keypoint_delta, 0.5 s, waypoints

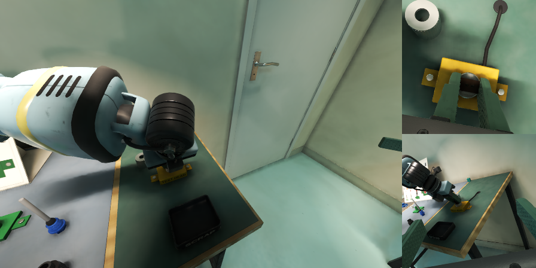R 325 145 149, -85 7 53, 53 19 83, 110. L -88 283 274, -21 87 45, 91 1 41, 21. Base. Camera 331, 0 56 83, 100 0 0

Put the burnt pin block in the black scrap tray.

R500500500 L501472498483501490521501507 B500500500
